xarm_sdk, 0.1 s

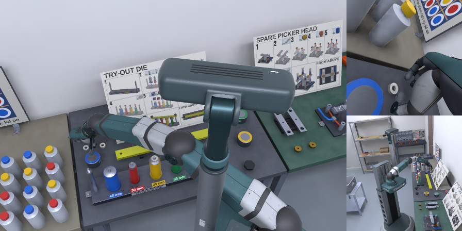R 141 768 27, 17 2 -98, -11 99 0, 18, tips 17 24 106, 17 70 108, 6 43 74. Base. Camera -392 78 1166, 56 30 -77, 46 -89 -1
arm.set_servo_cartesian([140.9, 768.0, 27.3, -179.9, 10.0, -173.4])
arm.set_gripper_position(162)
arm.move_thumb(16.7, 23.6, 106.5)
arm.move_index(16.9, 70.2, 107.7)
arm.move_middle(6.2, 43.5, 74.2)
base.move(0.0, 0.0, 0.0)

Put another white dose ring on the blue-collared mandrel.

arm.set_servo_cartesian([140.2, 768.1, 16.0, -180.0, 10.0, -173.5])
arm.set_gripper_position(157)
arm.move_thumb(16.7, 23.5, 106.5)
arm.move_index(17.0, 70.0, 107.6)
arm.move_middle(6.2, 43.5, 74.1)
